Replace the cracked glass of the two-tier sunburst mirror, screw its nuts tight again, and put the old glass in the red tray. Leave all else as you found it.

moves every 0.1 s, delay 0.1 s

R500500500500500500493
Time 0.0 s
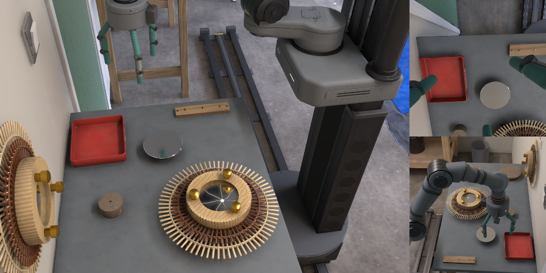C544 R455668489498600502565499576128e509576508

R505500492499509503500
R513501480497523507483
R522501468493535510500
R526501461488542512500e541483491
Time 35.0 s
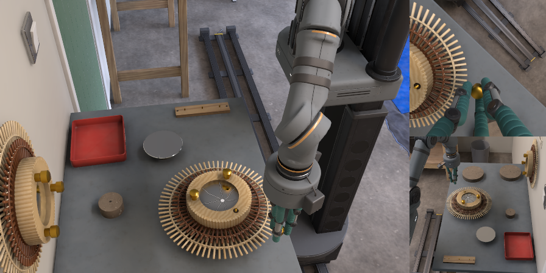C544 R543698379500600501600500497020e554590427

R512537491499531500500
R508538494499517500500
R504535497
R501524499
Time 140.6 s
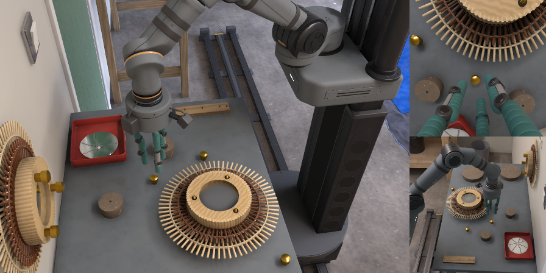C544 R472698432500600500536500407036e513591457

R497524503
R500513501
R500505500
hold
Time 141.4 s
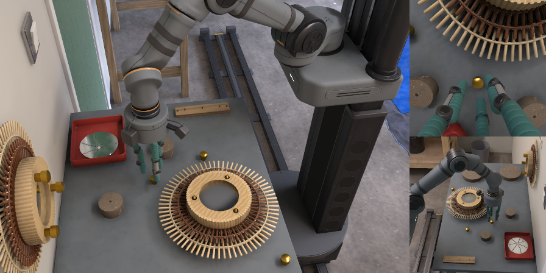C544 R469709434500600500541500409035e508596456

R499521499
R500518499
R500510500
R500503500
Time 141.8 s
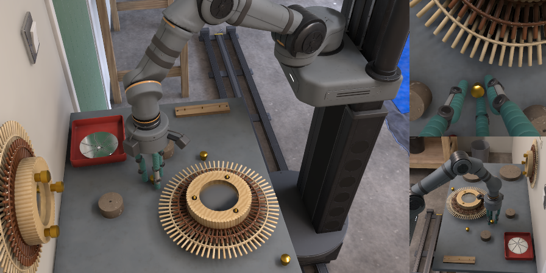C544 R469718434501600500541500409033e505601455

hold
R500500500500500500481
hold
hold
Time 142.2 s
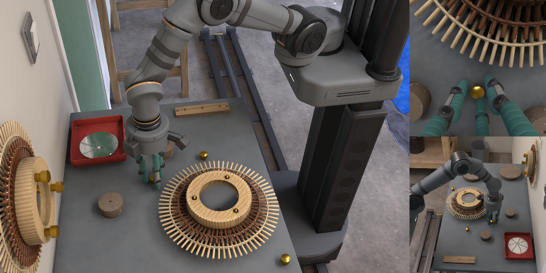C544 R469718434500600500541500409030e505602455

hold
hold
hold
R500500500500500500491
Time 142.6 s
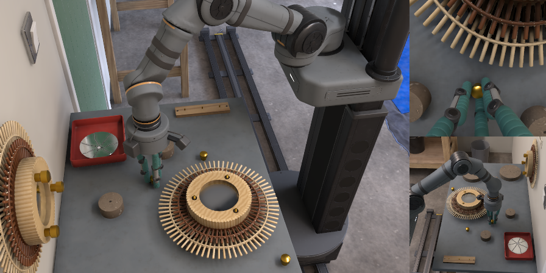C544 R469718434500600500541500409020e505602455

hold
hold
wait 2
R500493500
R500485500500498500500
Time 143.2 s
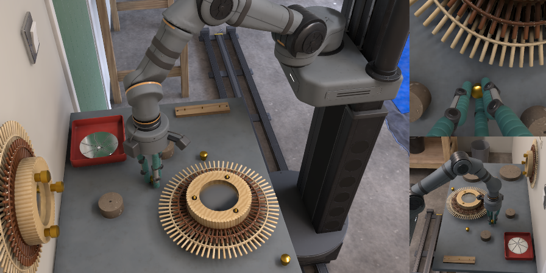C544 R469718434500600500541500409020e505602455

R501477500500489500500
R502471499500479500500
R504469496500464500500
R506469493501453500500
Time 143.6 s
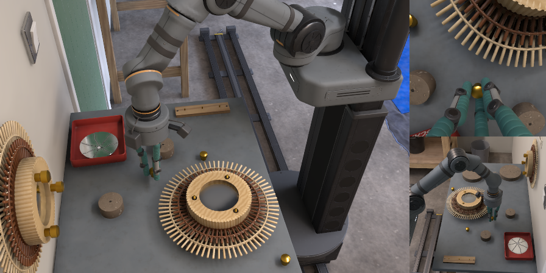C544 R469709434500600499555500417020e508596457

R509471490501447500500
R512473487500446500500
R515478485500447499500e514490497
R518481482501446499500
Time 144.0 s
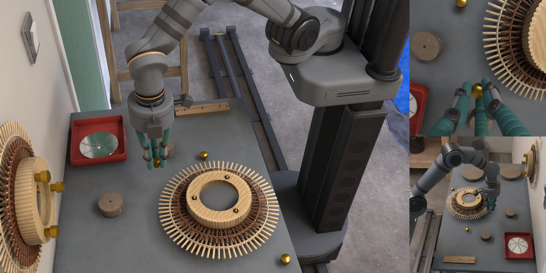C544 R473696430499600500597501477020e513588458

R520486479501446500500
R521489478500446500500
R522493478500445500500
R522496477500446500500
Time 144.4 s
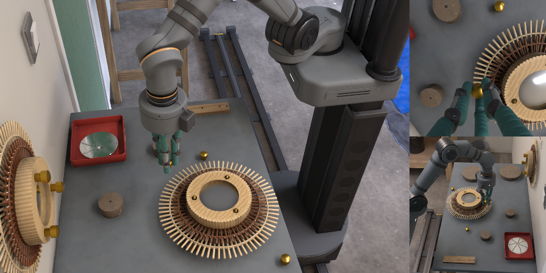C544 R482690421500600500584500555020e519585455

R523498476500446499500
R522500477500448499500
R521501478500453500500
R520501480499462500500
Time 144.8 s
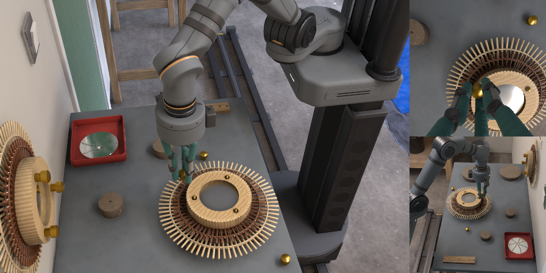C544 R490688412500600501528499596020e523585451

R513502487499478500500
R504504495
hold
hold
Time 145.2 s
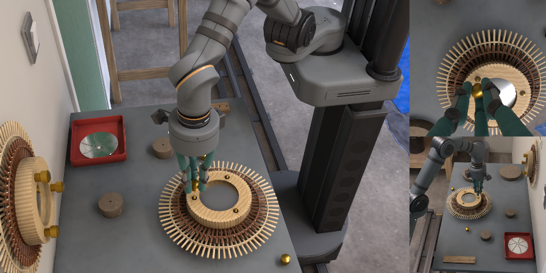C544 R497689405499600500483500599020e526586448

R500500501500500500500
hold
R500502500
R500509500
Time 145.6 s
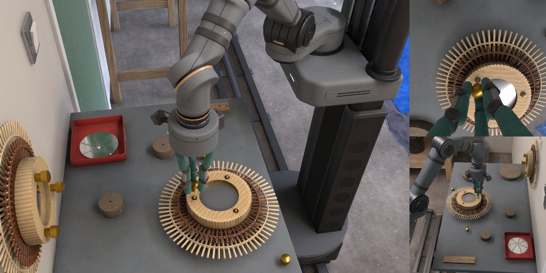C544 R496690406500600500483500599020e525586448

R501516500
R501515500
R500508500
R500504500
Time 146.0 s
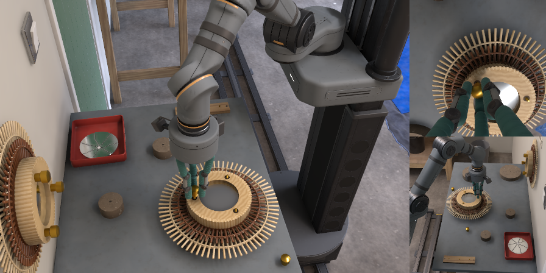C544 R497695406500600500483500599020e524588446

R500503500
R500504500
R500503500
R500502500
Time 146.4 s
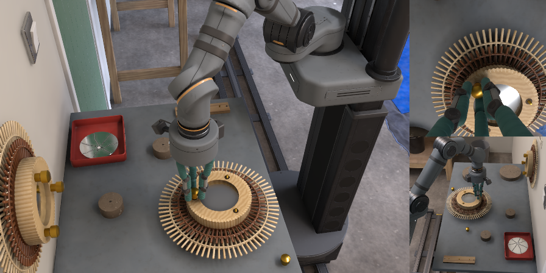C544 R496697406500600500483500599020e524589445

hold
hold
R501502500500524499500
R501502500500548499500
R501502500500557500500
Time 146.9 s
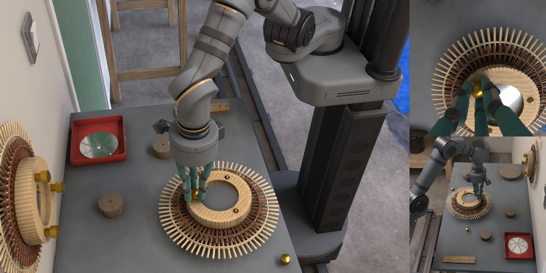C544 R496697406500600500496500600020e524589445

R501502500500558500500e506500495
R501502500500559499500
R501502500500559499500
R501502500500558500500
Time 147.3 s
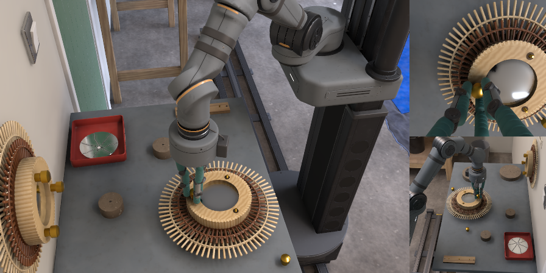C544 R496697405500600500573500568020e526589444

R501502500500558500500
R501502500499559499500
R501502500499559500500
R501502500500558500500
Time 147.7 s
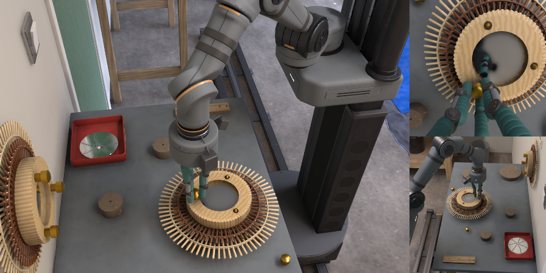C544 R496697405500600500599500489020e527589443

R501501500500558499500
R501501500500558500500e507503497
R501502500500559500500
R501501500500559500500
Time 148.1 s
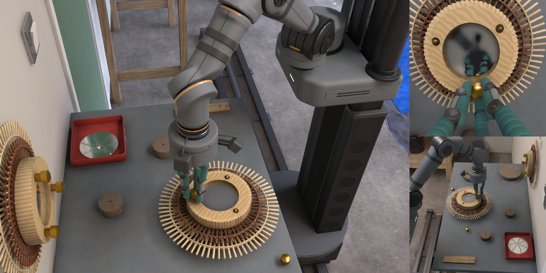C544 R496697405500600500565500424020e529590441

R501501500500558500500
R501501500499558500500
R501501500499558500500
R501501500500558500500
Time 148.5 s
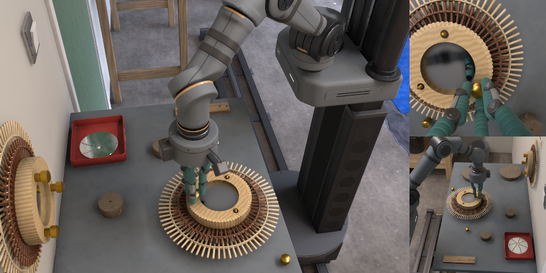C544 R496697405500600500473500404020e531591441

R501501500500557500500
R501501500500558500500
R501501500500558499500e506507498
R501501500500558500500
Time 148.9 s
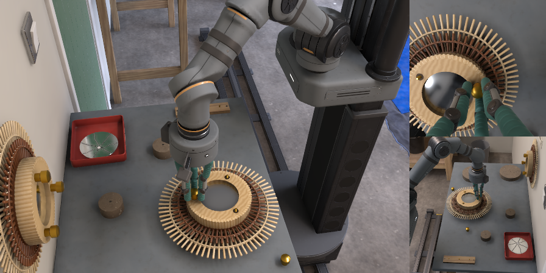C544 R496697405500600500409500458020e533592440

R501502500500554500510
R501502500500534500508
R501502500500512500500
R500500500
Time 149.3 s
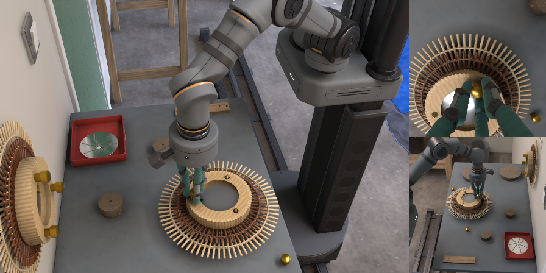C544 R496697405500600500403500526021e535594440

hold
hold
R499500500
hold
hold
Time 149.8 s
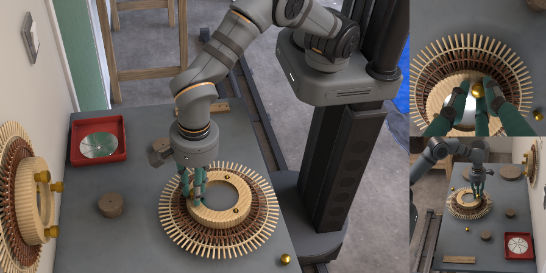C544 R497698405500600500405500530028e535594440

R500500500500476500500
R500500500500452500500
R500500500500443500500
R500500500500443500500
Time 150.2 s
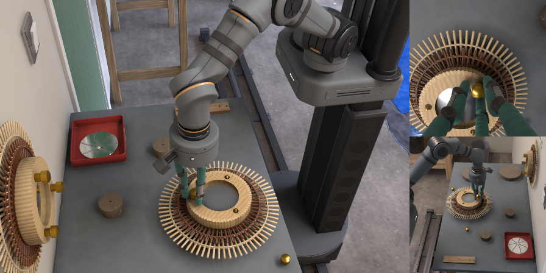C544 R497698405500600500400500496028e534593440

R500500500500442500500
R500500500500442500500
R500500500500442500500
R500500500500442500500
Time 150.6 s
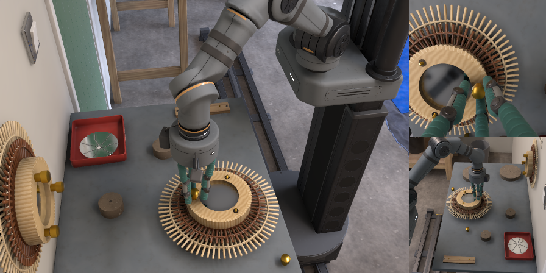C544 R497698405500600500430500428028e532591440

R500500500500442500500
R500500500500442499500
R500500500500442499500
R500500500500443500500
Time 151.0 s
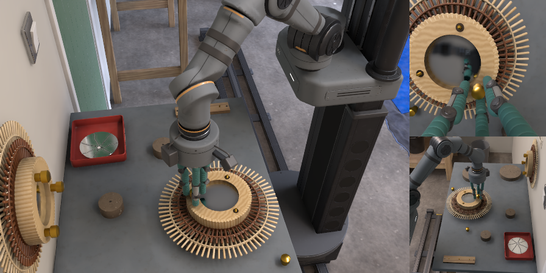C544 R497698405500600500520500402028e530590441

R500500500500443500500
R500500500500442500500e498500501
R500500500500442500500
R500500500500443500500
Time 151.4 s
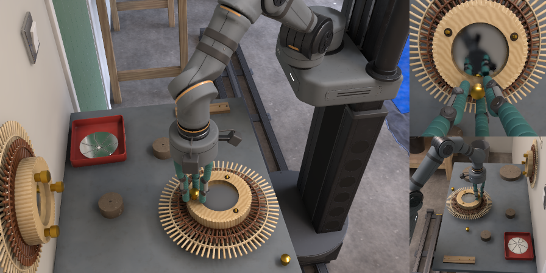C544 R496698406500600500588500452028e528589442

R500500500500443500500
R500500500500442500500
R500500500500442500500
R500500500500442500500
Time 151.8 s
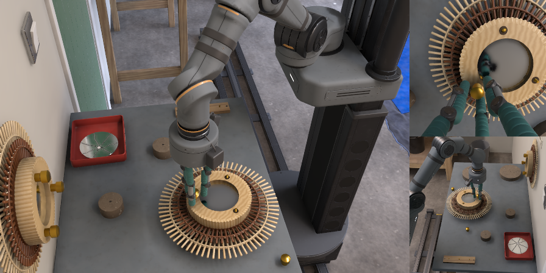C544 R497698405500600500594500535028e526589443

R499500500500442500500
R499500500500443500500
R500500500500442500500
R501500500500446500486
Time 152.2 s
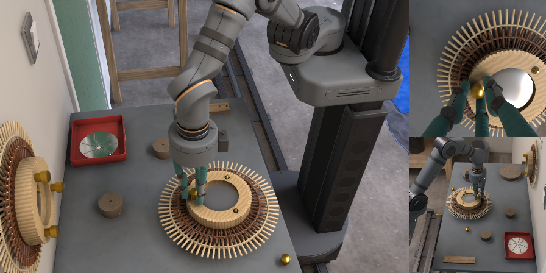C544 R496698406500600500534500594028e524589445

R500500500500467500500
R500500500500488500500
hold
hold
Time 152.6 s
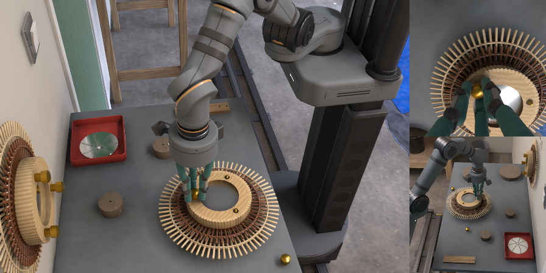C544 R496697406500600500483500599021e523589445

hold
R500500500500500500491
hold
hold
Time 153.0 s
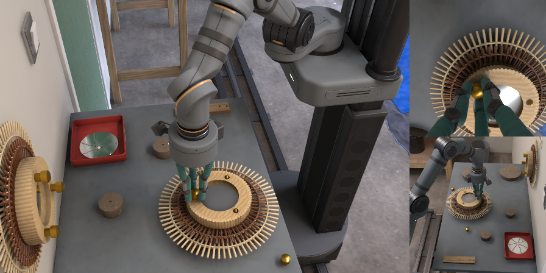C544 R496698406500600500483500599020e523589445

hold
hold
R501500500500524500500
R501500500500548500500e506499495
R501500500500557500500
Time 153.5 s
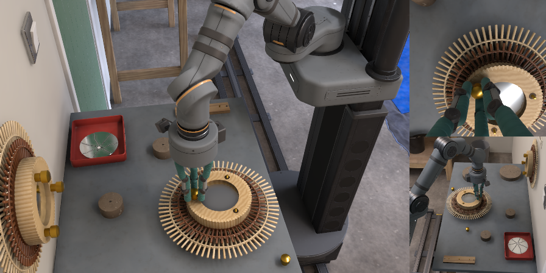C544 R496698406500600500507500600020e524589445

R501500500500558500500
R500500500500558500500
R500500500500557500500
R501500500500558500500
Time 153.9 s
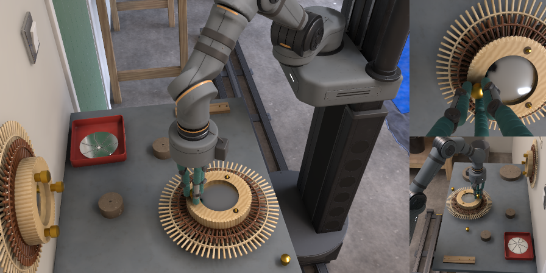C544 R496698406500600500580500560020e526589443

R501500500500558500500
R501500500500558500500
R501500500500558500500
R501500500500558500500
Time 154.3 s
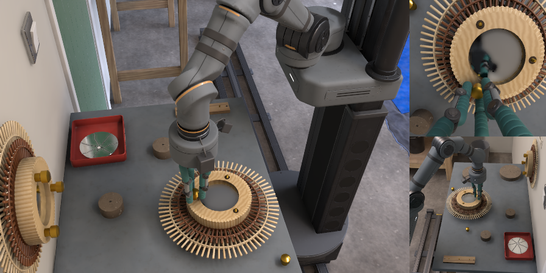C544 R496698405500600500598500478020e527589442

R501500500499558500500
R501500500499557500500
R501500500500558500500e507503497
R501500500500558500500
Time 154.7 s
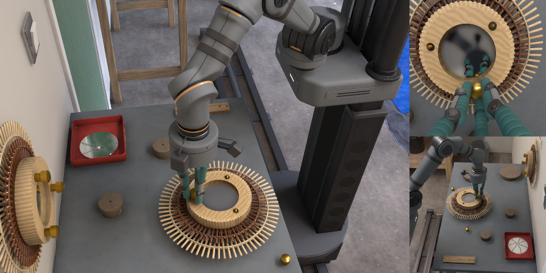C544 R496698405500600500546500411020e529590442

R501500500500558500500
R501500500500557500500
R501500500500557500500
R501500500500558500500
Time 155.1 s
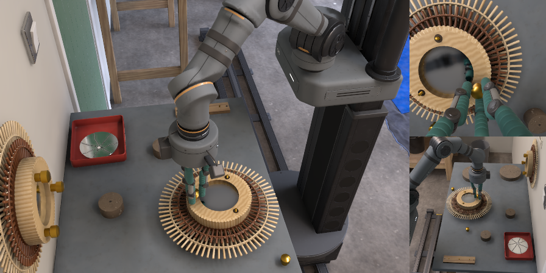C544 R496698405500600500462500407020e531591440

R501500500499557500500
R501500500499558500500
R501500500500558500500
R501500500500558500500e506507498
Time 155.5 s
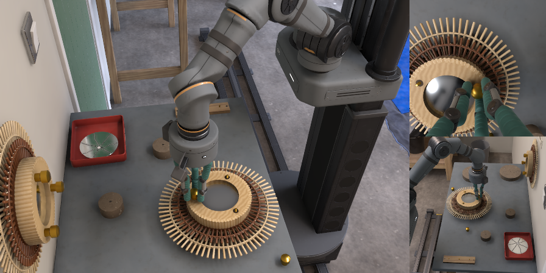C544 R496698405500600500405500468020e533592440

R501500500500554500510
R501500500500534500507
R500500500500513500500
R499500500500502500500
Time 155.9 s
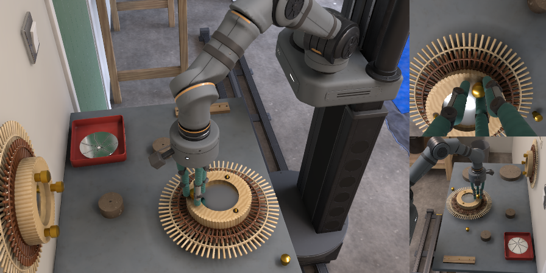C544 R497698405500600500404500528027e535594440

hold
hold
R500500500500476500500
R500500500500452500500
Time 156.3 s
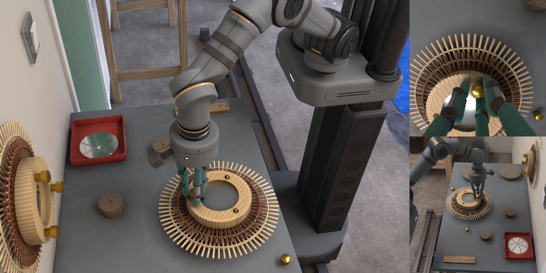C544 R497698405500600500403500526027e535594440

R499500500500443500500
R499500500500442500500
R500500500500442500500
R500500500500442500500
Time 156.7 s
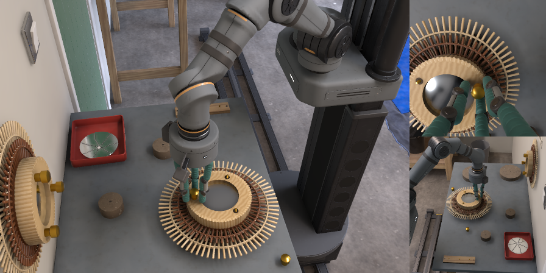C544 R496698405500600500417500445027e533593440

R500500500500443500500
R500500500500442500500
R500500500500442499500
R500500500500442499500
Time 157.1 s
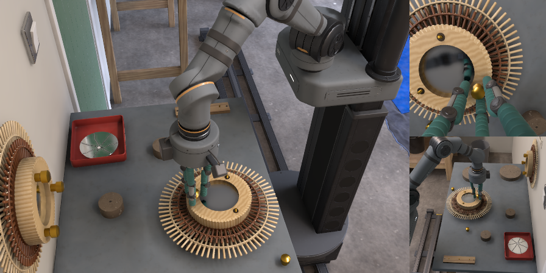C544 R497698405500600500488500401027e531591441

R500500500500442500500e498498501
R500500500500442500500
R501500500500442500500
R500500500500442500500
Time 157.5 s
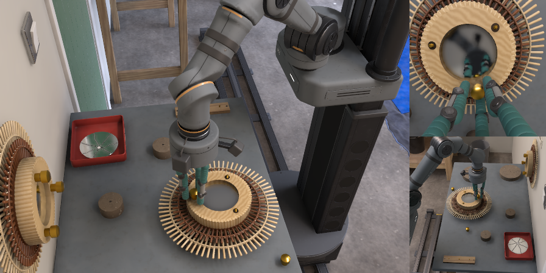C544 R497698405500600500559500419027e529590441

R499500500500443500500
R500500500500443500500
R500500500500442500500
R500500500500441500500
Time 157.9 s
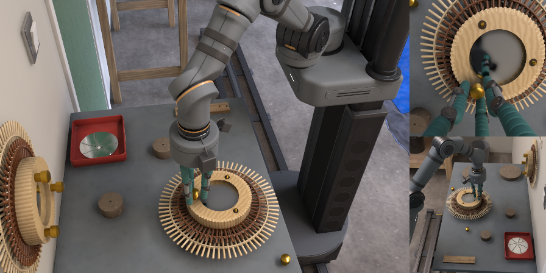C544 R497698405500600500600500504027e527589443

R500500500501443500500
R500500500501442500500
R500500500500443500500
R500500500500443499500e498500501
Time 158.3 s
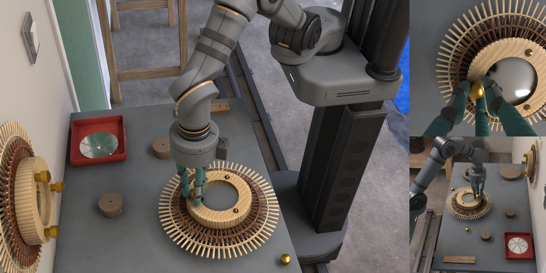C544 R497698405500600500562500578027e525589444

R500500500500442500500
R500500499500445500487
R499500500500467500500
R499500501500488500500
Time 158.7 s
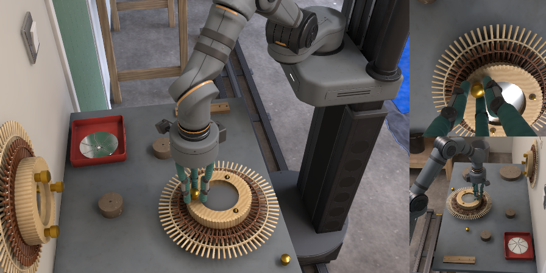C544 R497698405500600500487500599025e524589444

R500500500500498500500
hold
hold
R501500500500501500490
hold
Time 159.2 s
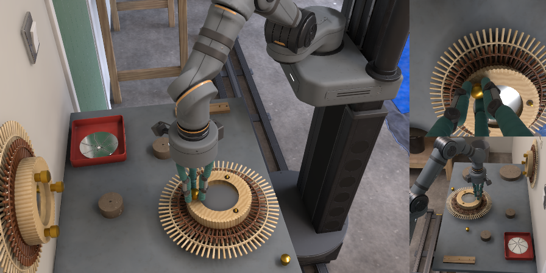C544 R496698406500600500483500598021e524589445

R501500500500500500500
hold
hold
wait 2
R500500500500524500500
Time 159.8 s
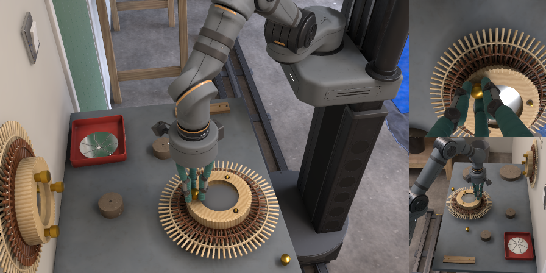C544 R496698406500600500483500599020e524589445

R500500500500548500500
R500500500500557500500
R500500500500557500500
R500500500500557500500
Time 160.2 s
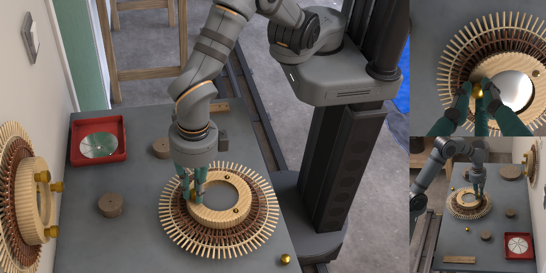C544 R496698406500600500548500588020e525589444

R500500500500557500500
R500500500500558500500
R500500500499558500500
R500500500499558500500e507501497
